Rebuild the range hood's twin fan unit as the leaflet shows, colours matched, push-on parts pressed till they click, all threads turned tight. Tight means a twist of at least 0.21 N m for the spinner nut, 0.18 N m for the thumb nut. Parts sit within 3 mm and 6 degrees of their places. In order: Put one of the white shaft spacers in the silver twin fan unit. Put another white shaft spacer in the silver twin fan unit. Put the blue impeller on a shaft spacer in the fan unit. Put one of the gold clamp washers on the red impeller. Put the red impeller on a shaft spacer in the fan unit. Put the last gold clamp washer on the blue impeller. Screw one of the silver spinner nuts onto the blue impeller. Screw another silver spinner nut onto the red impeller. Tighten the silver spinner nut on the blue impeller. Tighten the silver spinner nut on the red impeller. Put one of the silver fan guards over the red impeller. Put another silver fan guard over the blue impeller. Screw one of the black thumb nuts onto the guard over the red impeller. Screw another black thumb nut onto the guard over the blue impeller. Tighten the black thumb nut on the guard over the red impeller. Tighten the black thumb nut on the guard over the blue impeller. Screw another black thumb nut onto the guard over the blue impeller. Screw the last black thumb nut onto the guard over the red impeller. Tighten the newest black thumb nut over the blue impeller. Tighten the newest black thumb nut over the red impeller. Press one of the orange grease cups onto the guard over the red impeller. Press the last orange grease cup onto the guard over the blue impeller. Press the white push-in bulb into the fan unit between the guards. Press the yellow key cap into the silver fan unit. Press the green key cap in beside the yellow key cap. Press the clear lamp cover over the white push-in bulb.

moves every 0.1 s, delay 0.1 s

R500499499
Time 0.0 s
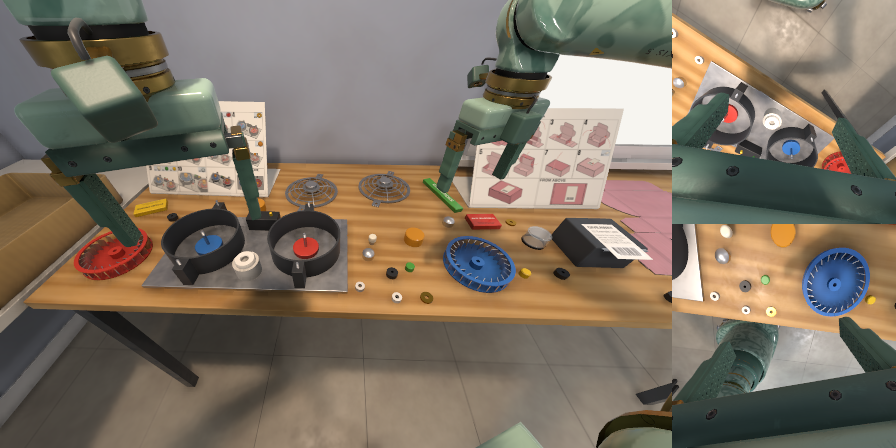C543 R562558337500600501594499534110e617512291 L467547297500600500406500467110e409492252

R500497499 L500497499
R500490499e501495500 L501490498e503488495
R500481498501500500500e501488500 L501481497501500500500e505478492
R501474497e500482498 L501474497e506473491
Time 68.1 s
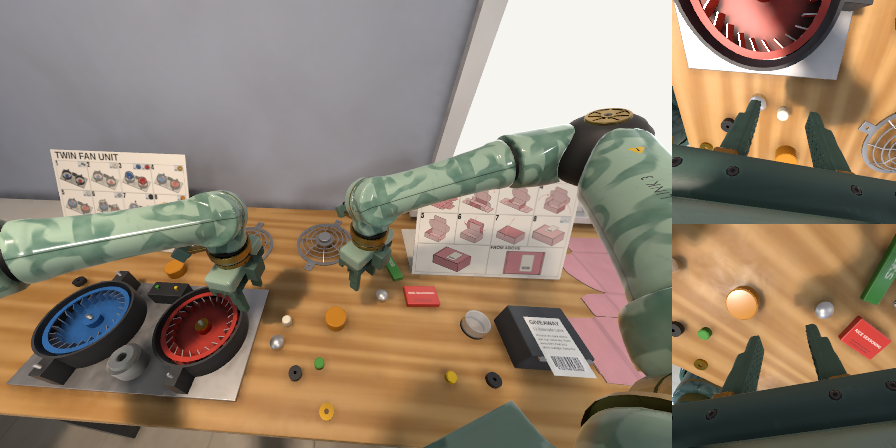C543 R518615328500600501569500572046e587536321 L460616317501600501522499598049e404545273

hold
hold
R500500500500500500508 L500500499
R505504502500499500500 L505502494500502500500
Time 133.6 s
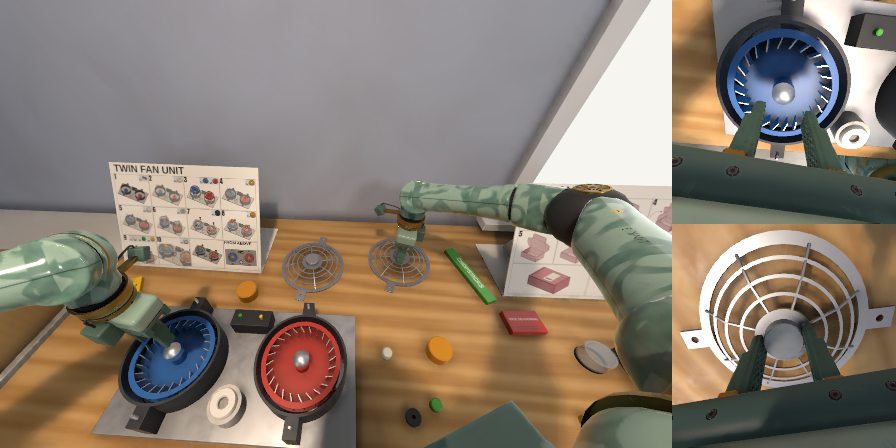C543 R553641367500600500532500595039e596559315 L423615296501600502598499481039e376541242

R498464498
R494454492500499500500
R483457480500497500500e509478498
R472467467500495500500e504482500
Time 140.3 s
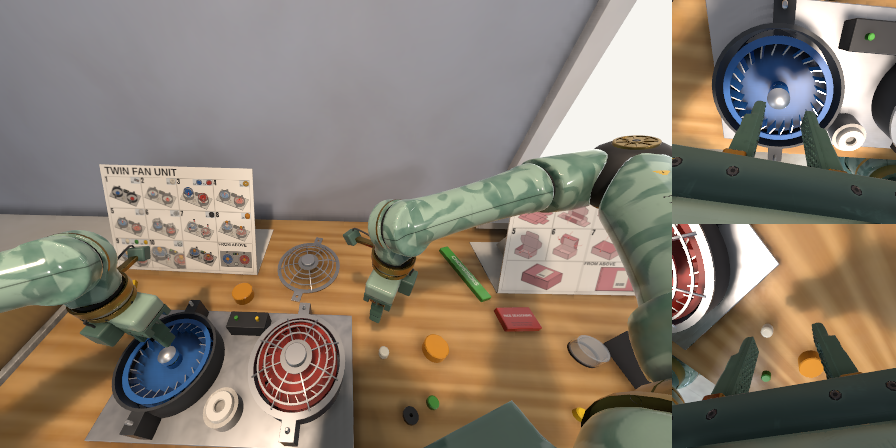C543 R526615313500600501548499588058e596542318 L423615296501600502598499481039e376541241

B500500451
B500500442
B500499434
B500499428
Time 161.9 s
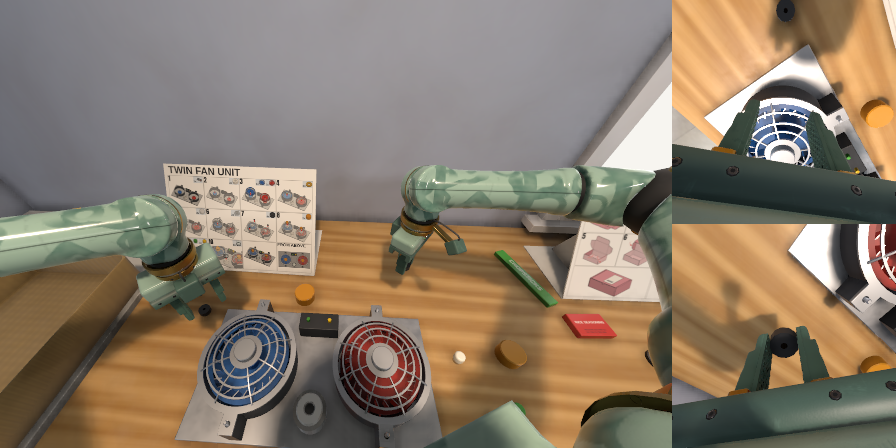C543 R544614337500600501434501425027e609548308 L439612311501600501577499563050e389537261

L460523531501498501500
L467535525e505523506
L478540517501499501500
L489538509
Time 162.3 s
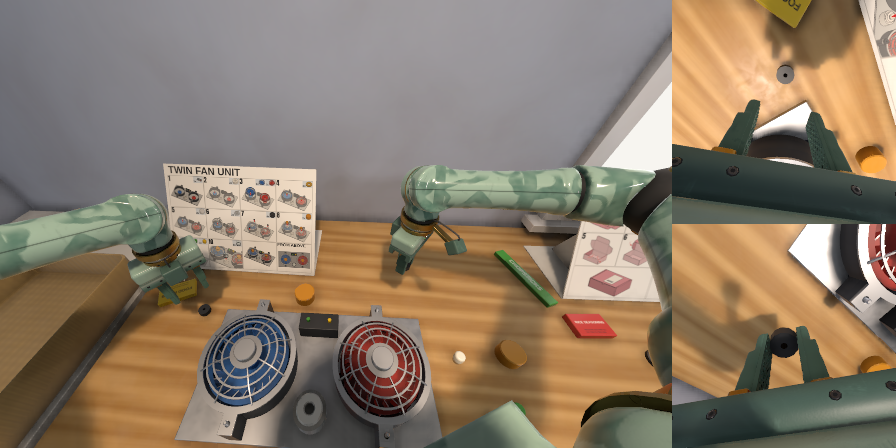C543 R544614337500600501434501425027e609548308 L423625324501600500576499565050e391547262

L496529503
L500518501
L501508500501500500500
hold
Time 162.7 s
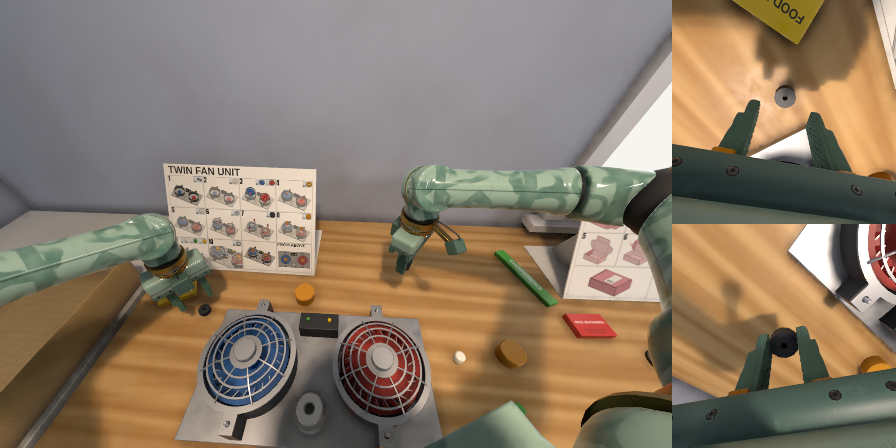C543 R544614337500600501434501425027e609548308 L421634326500600501576499565050e392552263

hold
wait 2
L500506500
L500514500
L500522500
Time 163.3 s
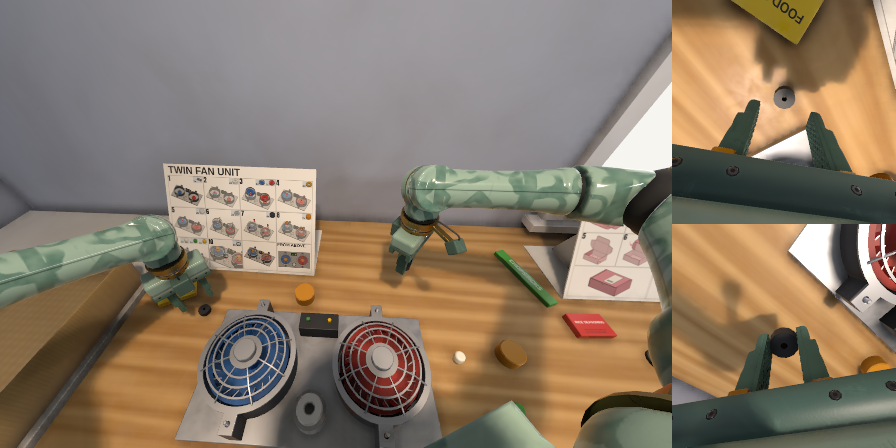C543 R544614337500600501434501425027e609548308 L421635326500600501576499565050e392553263

L501525500
L501521500
L500513500
L500508500
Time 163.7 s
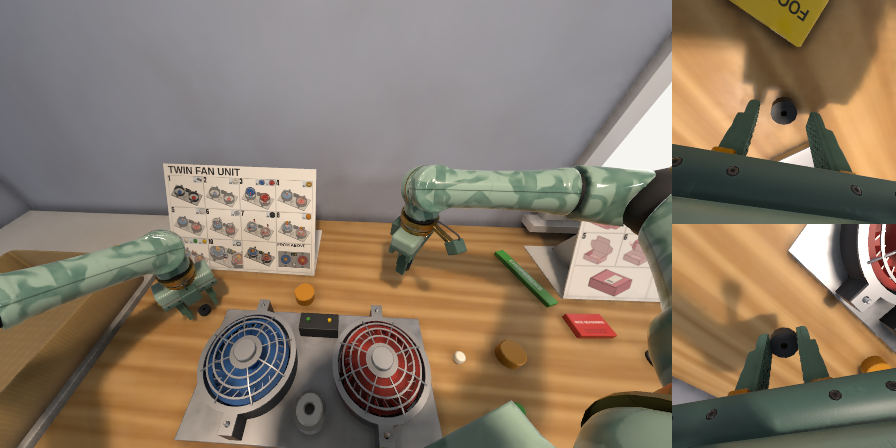C543 R544614337500600501434501425027e609548308 L422645326500600501576499565050e395560264

L500506500
hold
hold
L500499499500500500460
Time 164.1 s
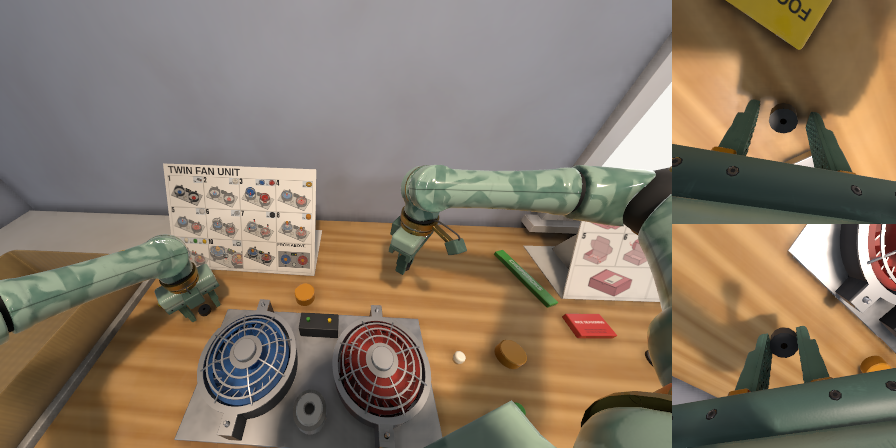C543 R544614337500600501434501425027e609548308 L422647326500600501576499565050e395561264

L500500499500500500460
L500500499500500500460
L500500499500500500474
hold
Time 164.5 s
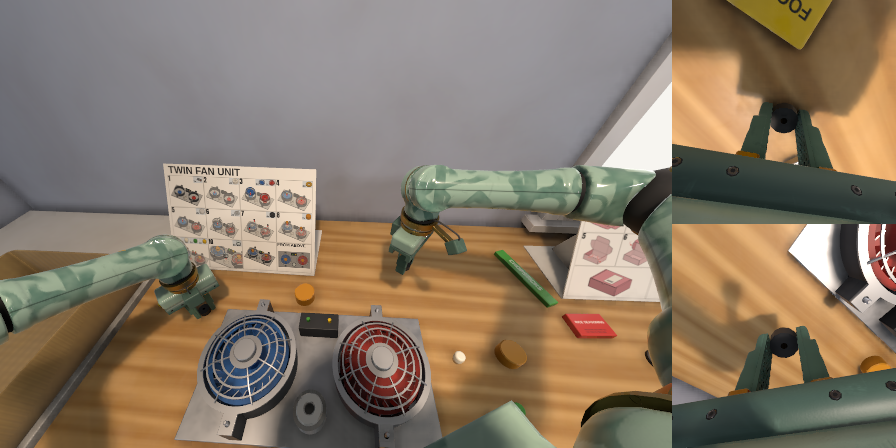C543 R544614337500600501434501425027e609548308 L422647326500600502576499565025e395561264

hold
L500500500
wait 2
R495502494500497500500 L500491500
R489504486500492500500 L500481500500499500500e495485499
R480508474500486500500 L501466499500497500500e493476500
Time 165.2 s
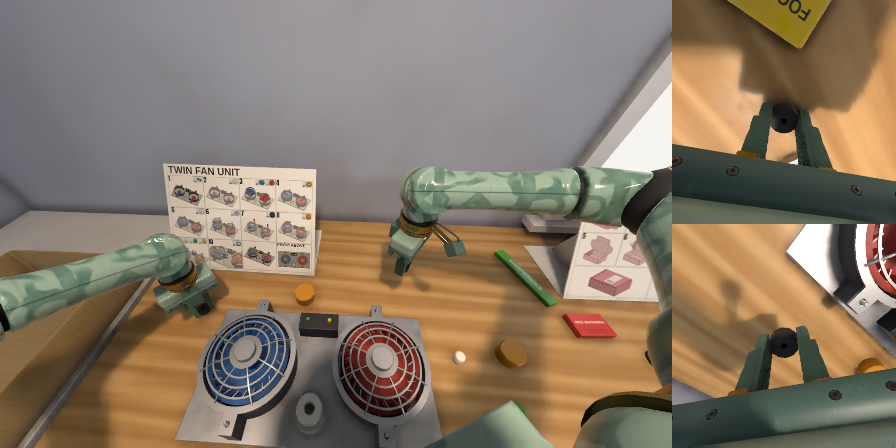C543 R543615335500600501436501423027e609548309 L422645326500600502576499566025e395560264

R472511465500481500500 L504456499500492500500
R471512464500480500500 L508459498500479500500
R475511469500483500500 L513470498499466499500
R482508477500488501500 L517482497499458499500
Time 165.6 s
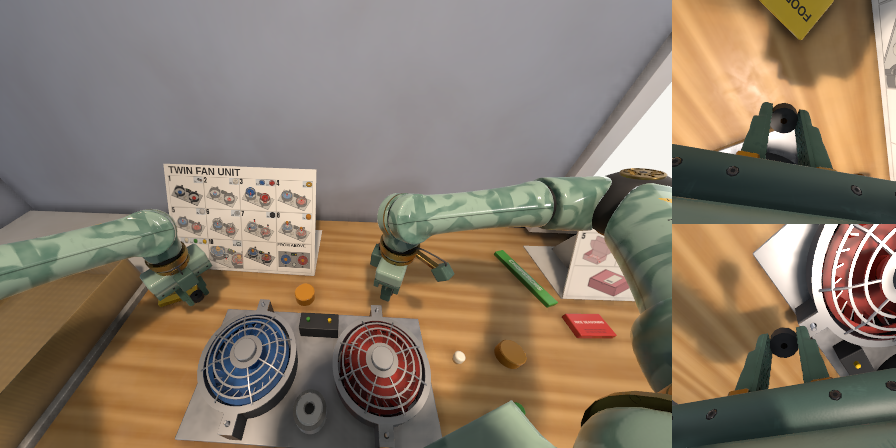C543 R531620322501600501459501409027e603552313 L424629326500600502559498581025e392550264

R489504486500492501500 L519490497499455500500
R495501493 L519493497500454500500e509484509
L519493498500454500500e510483509
L519494497500453500500e510484508
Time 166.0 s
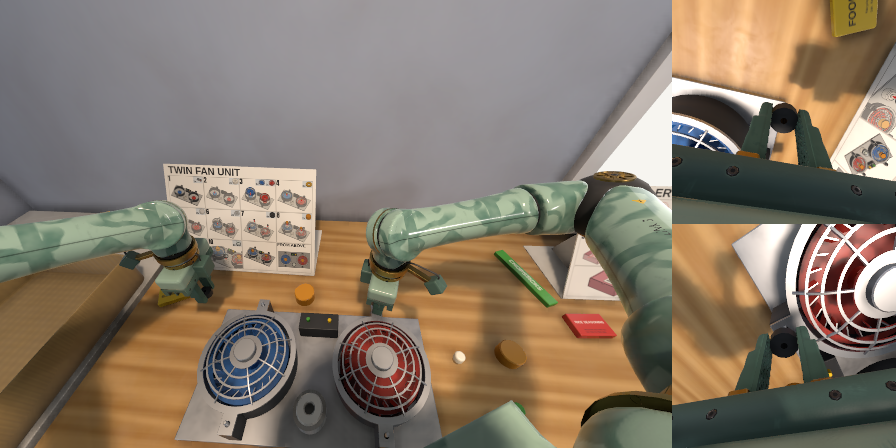C543 R527622317500600501468501405027e598554315 L433624324500600501489499599025e395541267

L518495497500453500500e511485508
L518494497500454499500
L518493497500454499500
L518494497500454500500
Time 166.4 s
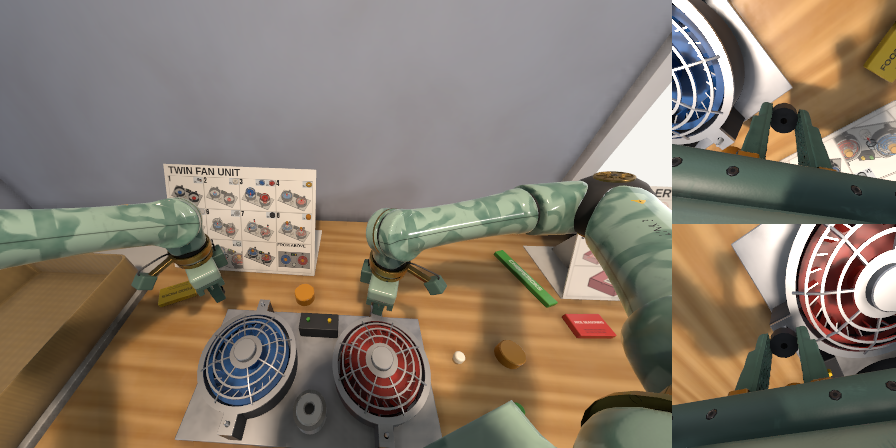C543 R527622317500600501468501405027e598554315 L439623323501600501434499575025e399536270

L519495497500454500500
L519494497500454500500e518482509
L518494498500454500500e514486506
L518494497500454499500e511492505
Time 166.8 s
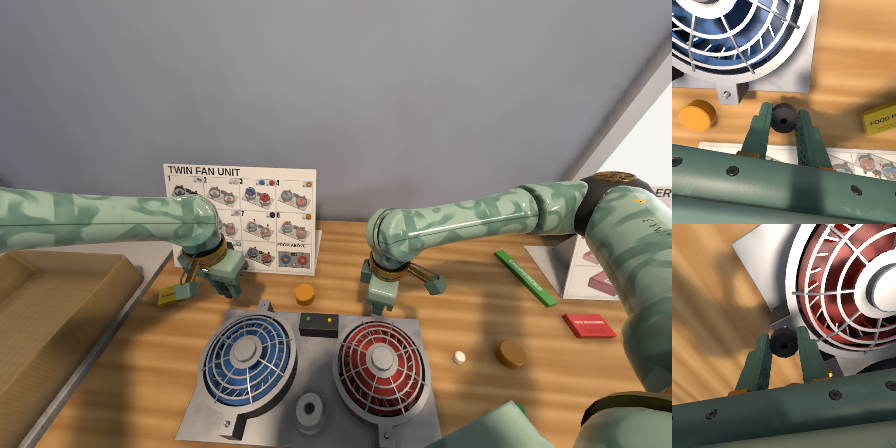C543 R527622317500600501468501405027e598554315 L447620322500600501401500517025e405529273

L518494497500454499500e509495504
L518494497500454499500e511494505
L518494497500454500500e511495505
L518494497500454500500e512494505
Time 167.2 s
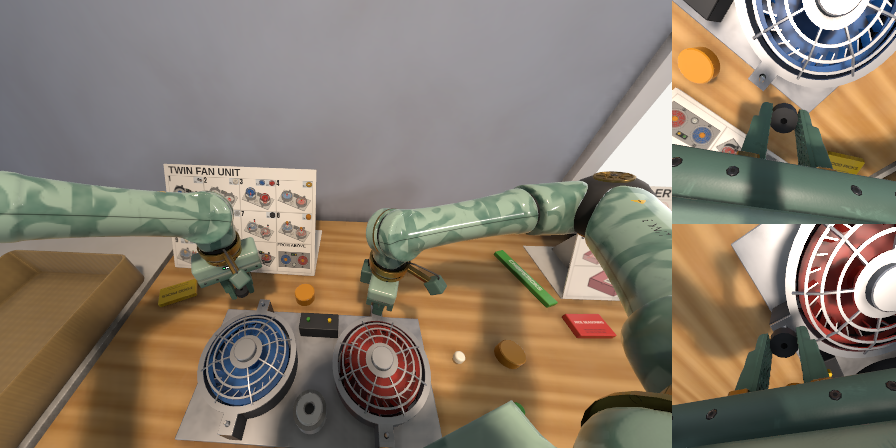C543 R527622317500600501468501405027e598554315 L455618321501600501413501451025e410526275

L517495498500455500500e511495504
L515504498500461500500e511500505
L512512498500470500500e512503506
L507516498500482500500e507508505
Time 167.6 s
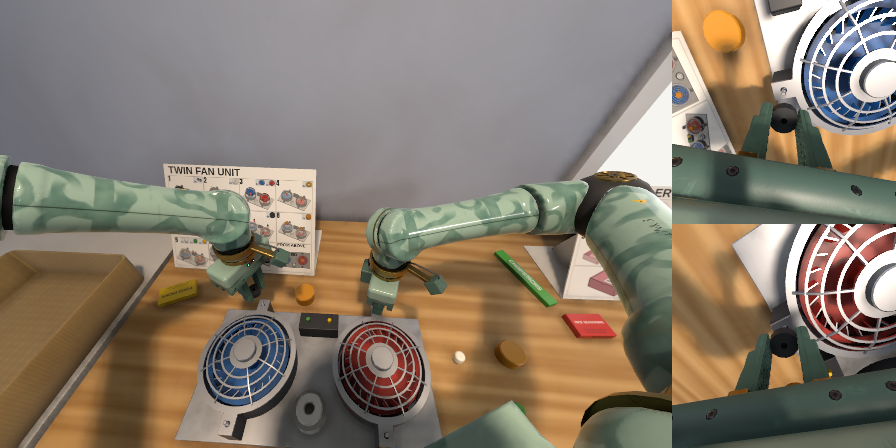C543 R527622317500600501468501405027e598554315 L462619320500600500461500408025e416525278

L502513500501493500500e504506503
L501508499e500505501
L500502499e501502501
hold
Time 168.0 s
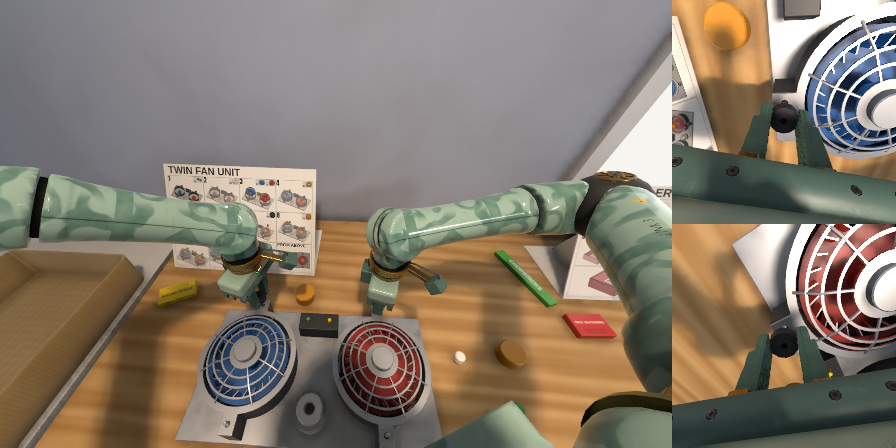C543 R527622317500600501468501405027e598554315 L463623319501600501467501406025e417527279

hold
hold
L500499500500499500500
hold
R499500500
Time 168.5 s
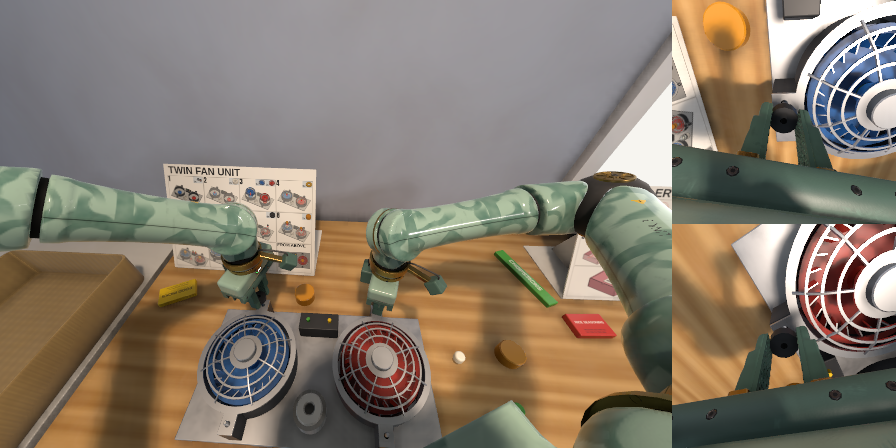C543 R527622317500600501468501405027e598554315 L463623320500600501467501406025e418527279

hold
L500500499
hold
hold
R500502499 L501502499500500499500
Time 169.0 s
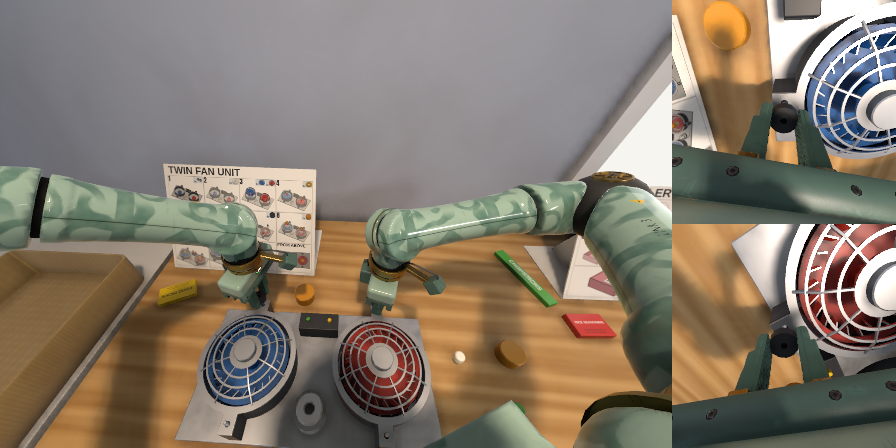C543 R527622317500600501468501405027e598554315 L463623320500600501468501405025e418527279

R500505499 L501505499
R500506499 L501506500
R500505500 L501505500
R500504500 L500505499
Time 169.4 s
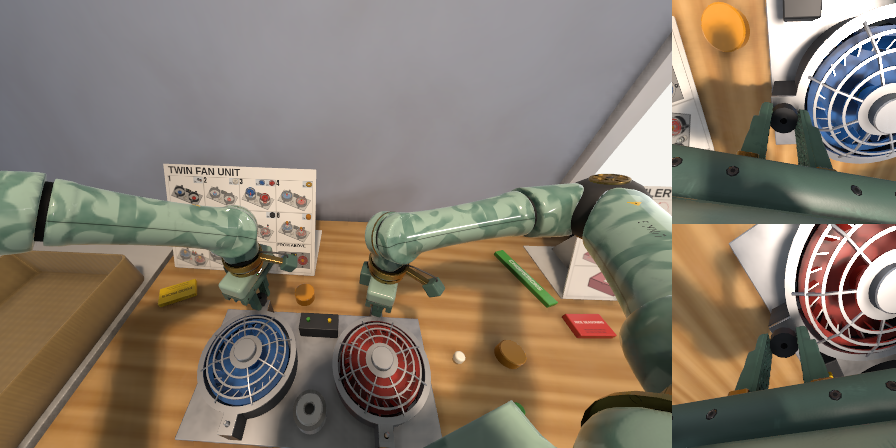C543 R527624317500600501468501405027e597555315 L463625319501600501468501405025e417528279

R500503499 L500504499
hold
hold
hold
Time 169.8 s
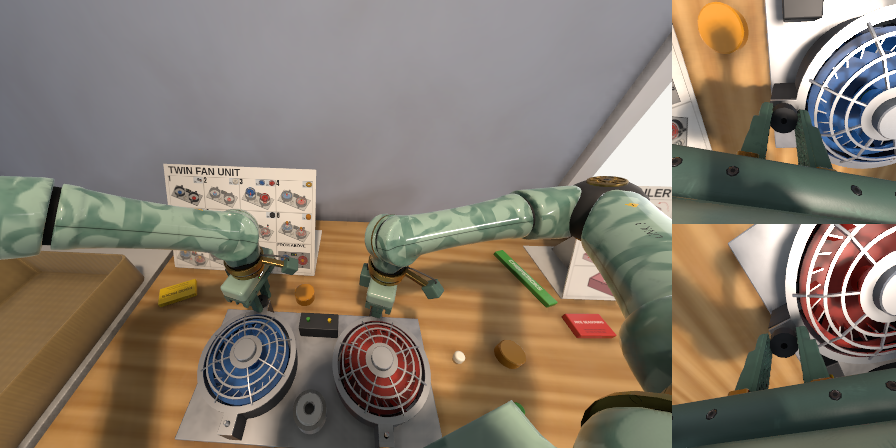C543 R527625317500600501468501405027e597556315 L463627319501600501467501405025e418530279

hold
R500501500 L500501499
R500503500 L500503499
R500504500 L500504500
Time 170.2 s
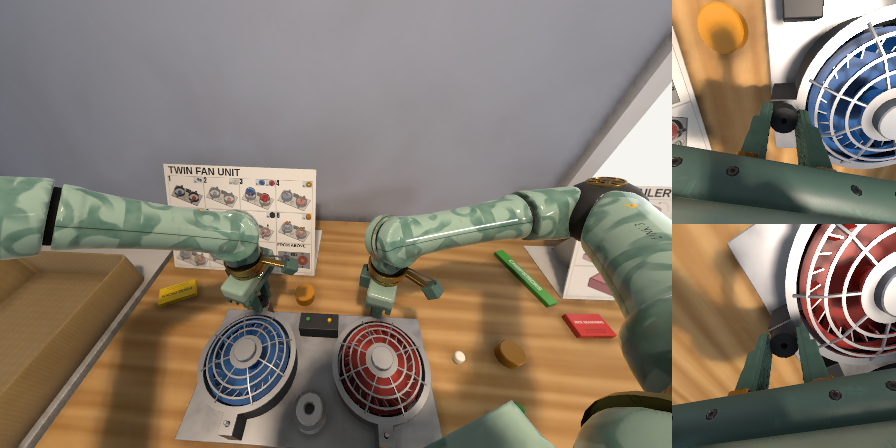C543 R527626317500600501468501405027e597556315 L463627319501600501468501405025e418530280

R500504500500503500500 L500504499499504499500
R500502500500522500500 L500503499499523500500
R500501500500542500500 L500503499500544500500
R500501500500552500500 L500503499500555500500
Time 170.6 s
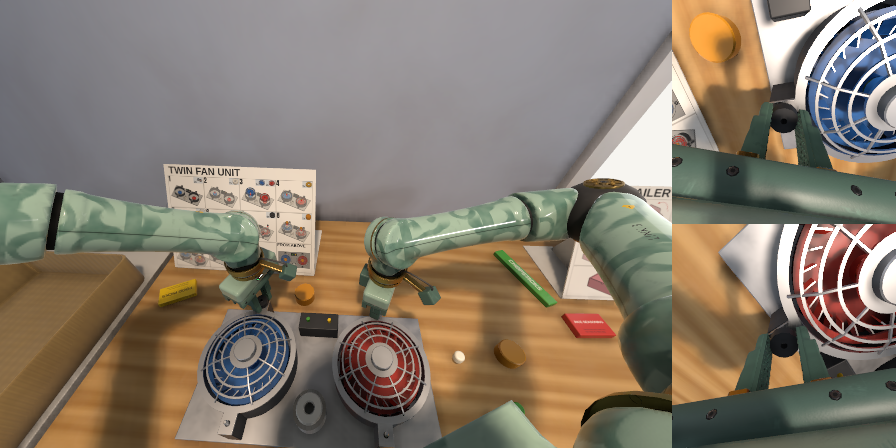C542 R527627317500600501440501420027e597556315 L463628320501600501439502421025e416533279

R500501500500554500500 L500503499499557500500
R500501500500555500500 L501503499499558500500
R500501500500554500500 L501503499500557500500
R500501500500554500500 L501503499500557500500e495512498
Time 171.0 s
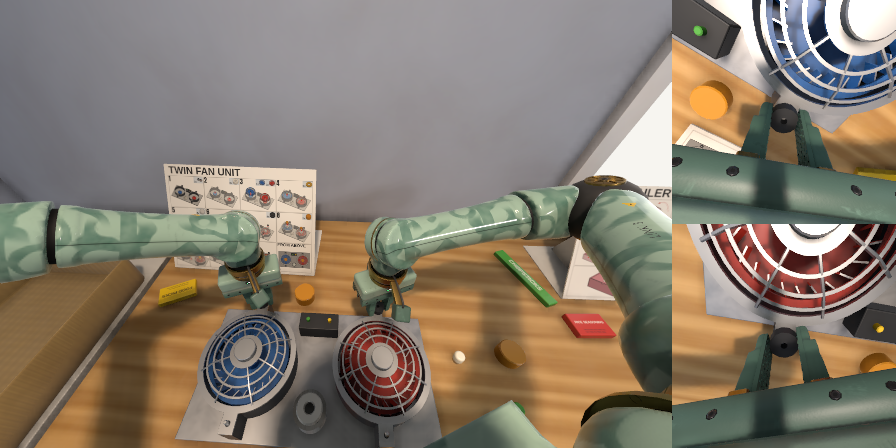C542 R527627317500600501403500476027e597556316 L463628320501600500402501482025e413538279

R500502500500554500500 L501503499500557500500
R500501500500555500500e498495502 L501503499500558500500
R500501500500555500500 L501503499500558500500
R500501500500555500500 L501503499500558500500
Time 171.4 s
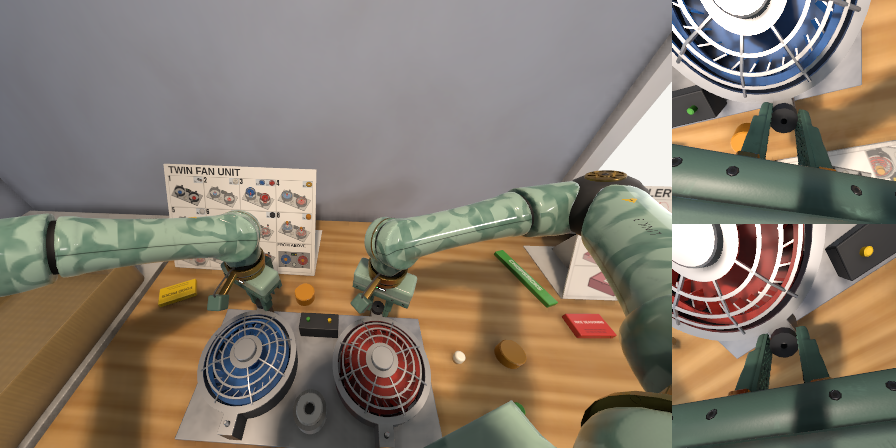C542 R527627317500600501415499553027e597554316 L463628320501600500421501561025e411543277

R500501500500554500500 L501503499500557500500
R500502500500554500500 L501503499500557500500
R500502500500554501500 L501503499500557500500
R500501500500555501500 L501503499500557500500
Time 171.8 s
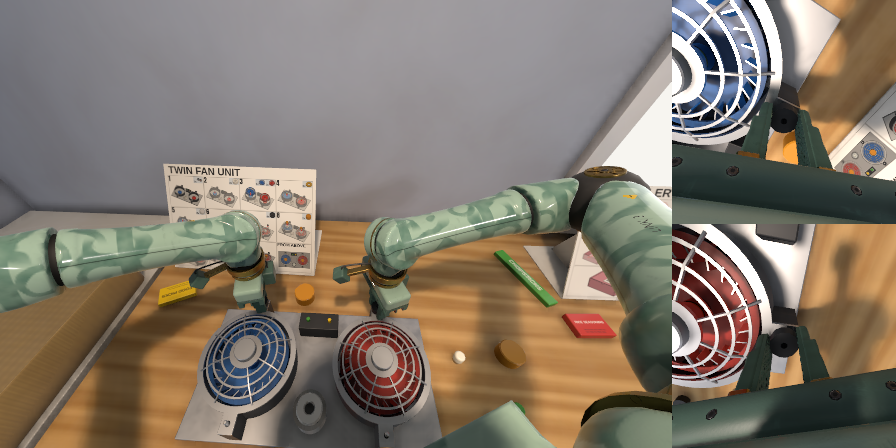C542 R527627317500600501477499597027e596553317 L463628320501600501492499600025e409549276

R500501499500555500500 L501503499500558500500e498510498
R500501499500554500500 L501503499500558500500
R500501499500554500500 L501503499500558500500
R500502499500554500500 L501503499500557500500
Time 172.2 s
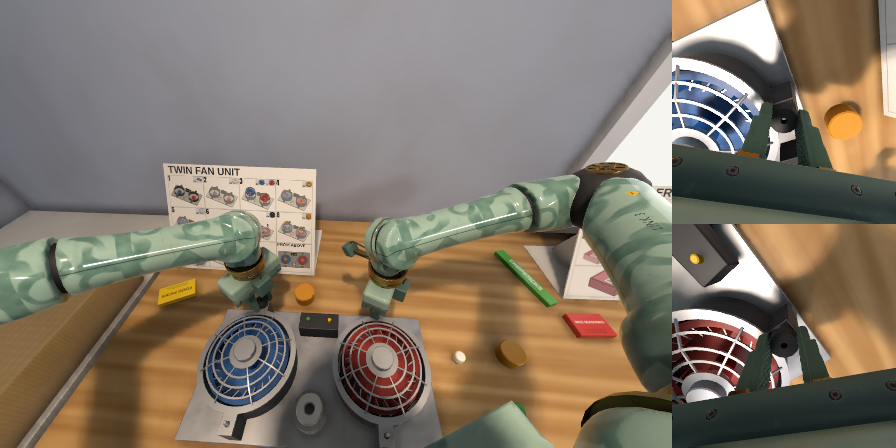C543 R527627317500600502554499584027e596551317 L463627320501600501569499572025e408553275

R500502499500555501500 L500503499500557500500
R500501499500555501500 L500503499500557500500
R500501499500554500500e499496501 L500503499500557500500
R500501499500554500500 L500503499500557500500
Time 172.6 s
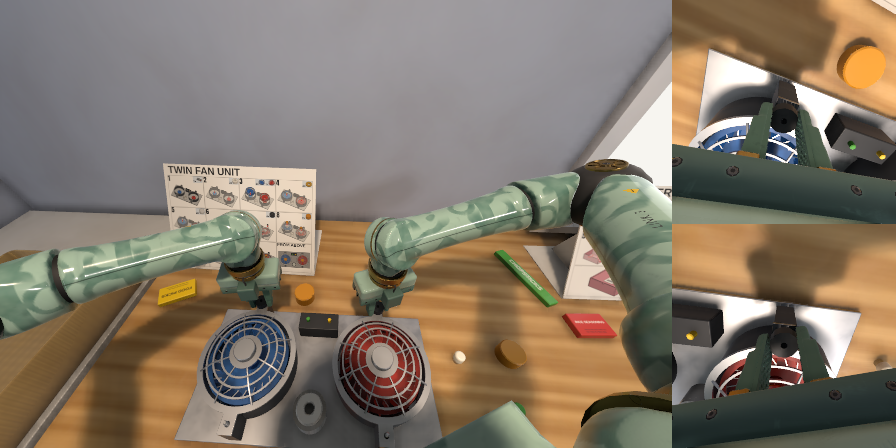C543 R527627317500600502598500520027e595550317 L463627320501600501600499498025e407558274

R500501499500554501500 L500503499500557500500
R500502499500554501500 L500503499500558500500e500509498
R500502499500550501500 L500503499500554500500
R500501499500533501500 L500503499500534500500
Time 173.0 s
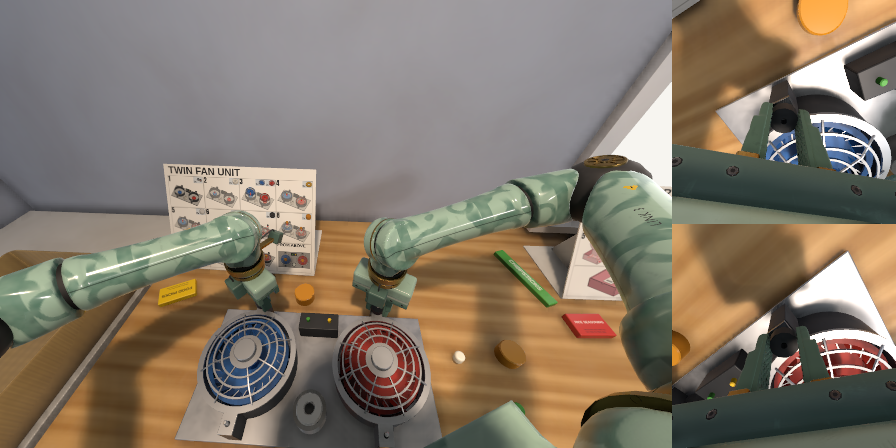C542 R527627317500600502584501445027e595549318 L463628320502600501565500424025e407561273

L500503499500513500500
hold
hold
R499501499500500500510 L500503499500500500510
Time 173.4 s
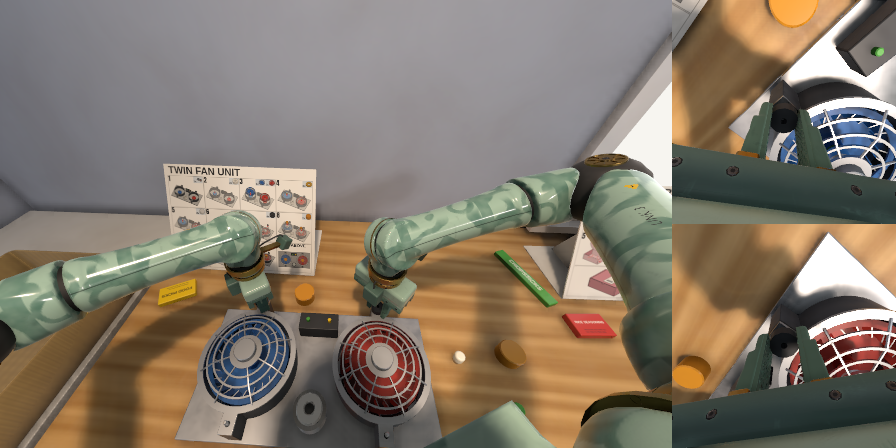C543 R527627317500600502571501430027e595549318 L464627320502600501549500413025e407563273

R499501499500500500508
hold
hold
R501500500500496500500 L500499499500496500500
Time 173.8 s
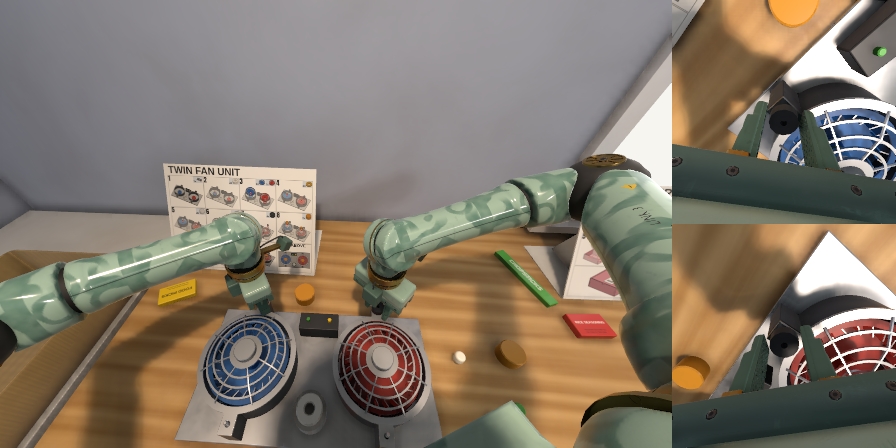C543 R526627317500600502571501430035e594549318 L464628320502600501549500413035e407563272

R500500500500475500500 L500500500500476500500
R500500500500453500500 L500500500500454500500
R500499499500443500500e502501499 L500499500500443500500
R501499499500440500500 L500498499500441500500
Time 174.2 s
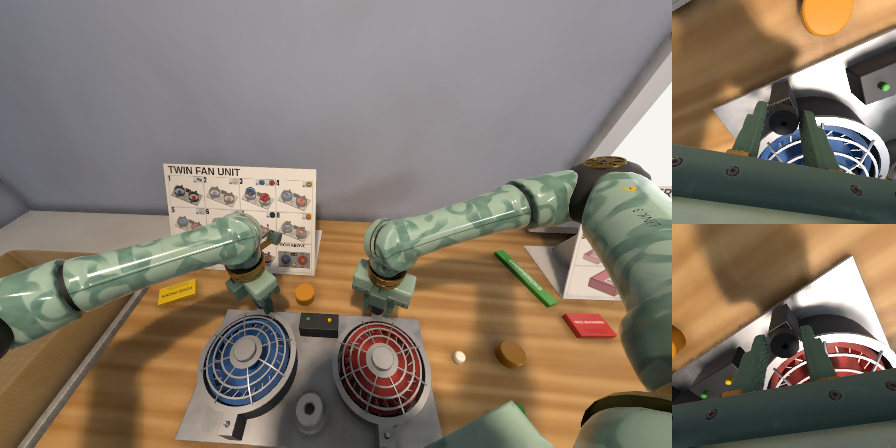C543 R526627317500600502598500479035e595550317 L463628320502600501588499453035e407561273

R500499499500440500500 L500499499500441500500
R500500500500440500500 L500499499500441500500
R500500500500440500500 L500499500500441500500
R501500500500440499500 L500499500500441500500
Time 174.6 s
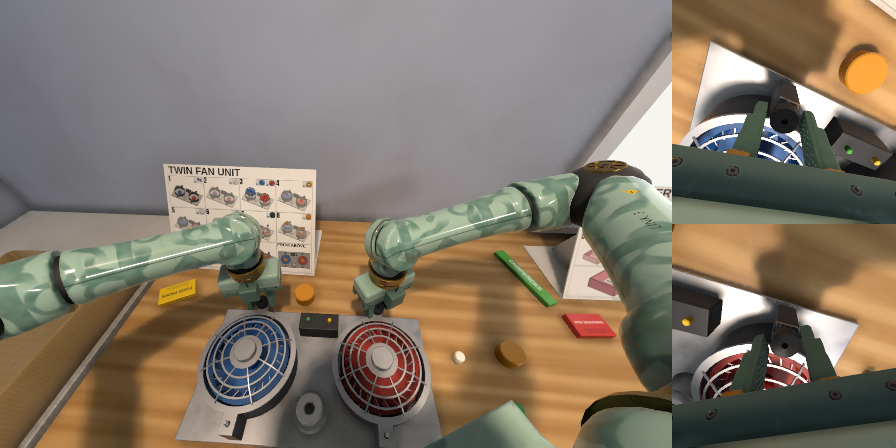C543 R526627317500600501584500554035e596551317 L463628319501600501596498526035e407558274

R501499500500440499500 L500500499500441500500
R500499499500440500500 L500499499500441500500
R500500499500440500500 L500499500500441500500e503486504
R500500500500440500500 L500499500500441500500
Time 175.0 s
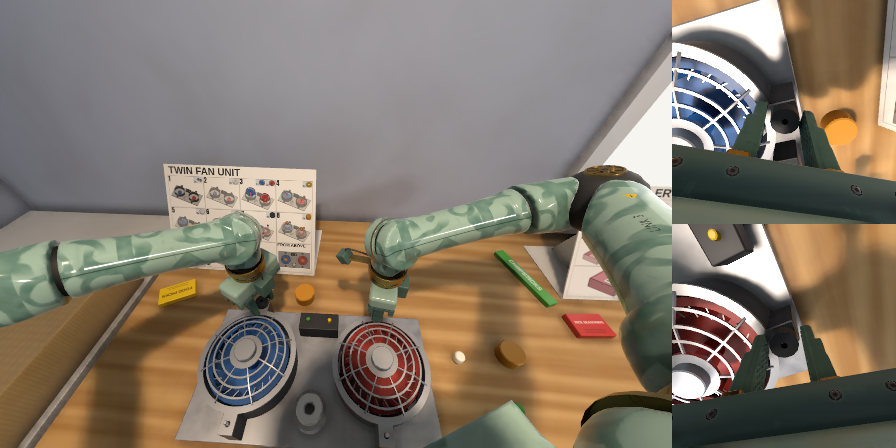C543 R527627317500600501512499599035e596552316 L463628319501600501542498591035e408554275

R500499500500440500500e500500500 L500499500500441500500
R500499500500440500500 L501499499499441499500
R500499499501439500500 L501499499500441499500
R500500499501440500500 L500500499500441500500
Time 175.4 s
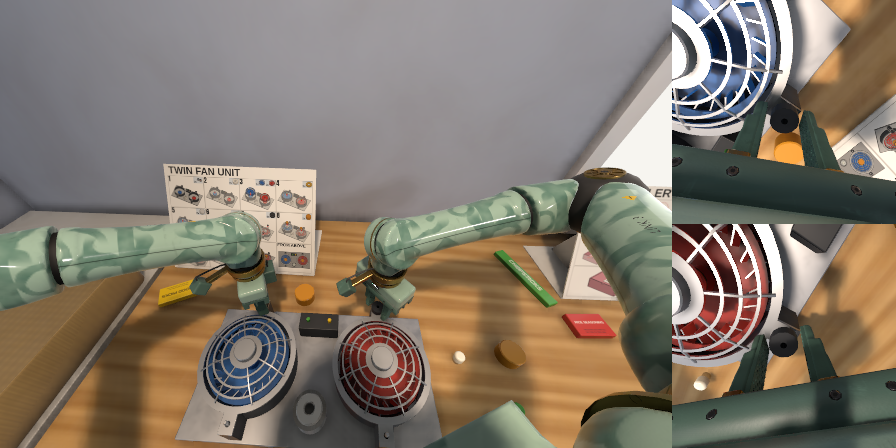C543 R527627317500600501430499571035e596553316 L463628319501600501457500590035e409548276

R500499500500440500500 L500499500500441500500
R500499500500440500500 L500499500500441500500
R500499500500440500500 L500499500500441500500e506484503
R500500499500440500500 L500499499500441499500
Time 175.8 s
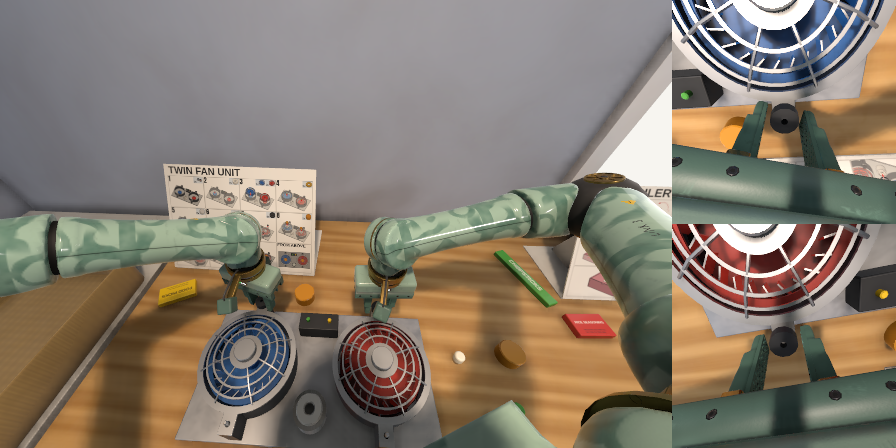C543 R527627317500600501402500479035e597555316 L463628319501600501401501514035e412541278

R500500499500440500500 L500499499500442499500
R500499500500440500500 L500499499500441500500
R500499500500440500500 L500499500500441500500
R501499500500444500465 L501499500500445500465e511484503
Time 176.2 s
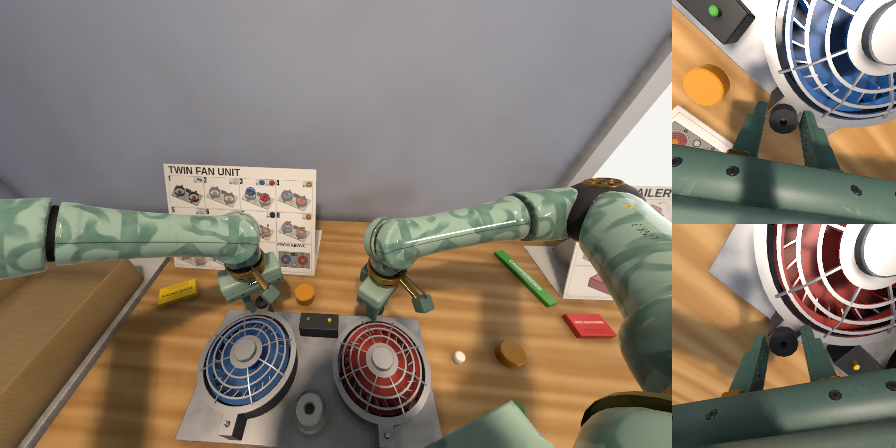C543 R527627317501600501444501417035e597557315 L463628319501600501418501442035e414537279

R500499499500465500500 L501499500500465500500
R500500499500487500500
hold
R500500500500504500500 L500499500500504500500
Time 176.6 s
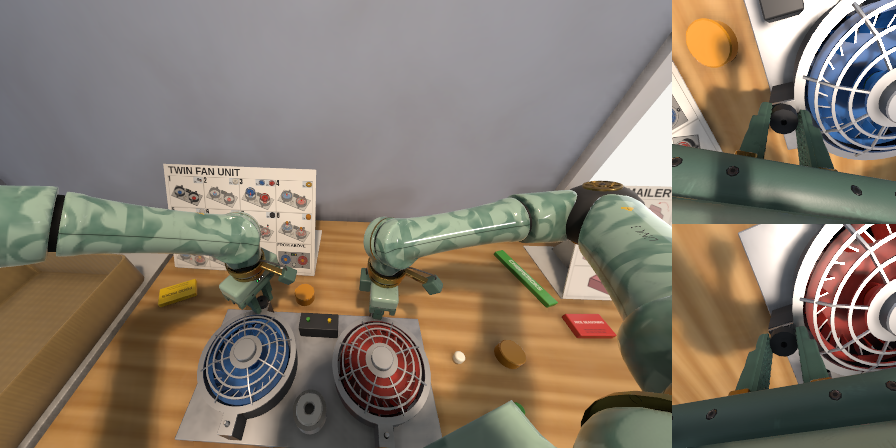C543 R527627317501600501484501401026e597558315 L463628319501600501449501414027e417532279

R500500500500525501500 L500499499500525500500
R500500500501547500500 L500499499500547500500
R500500500500558500500e498492503 L500499500500557500500
R500500499500560500500 L500499500500559500500
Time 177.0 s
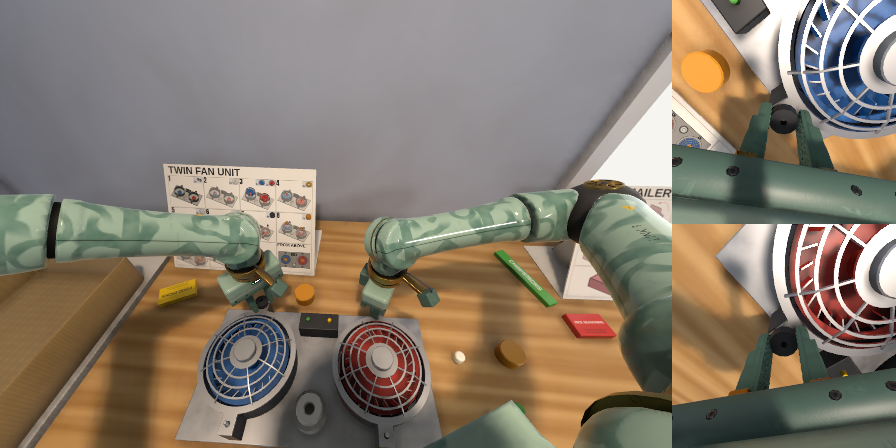C543 R527627317500600501433501426026e597556315 L463628319501600501411501455027e414537279

R500500499500560500500 L500499500500559500500
R500500499500560500500 L500499500500559500500
R500500499500560500500 L501499500500559500500e496511498
R500500499500560500500 L501499500500560500500
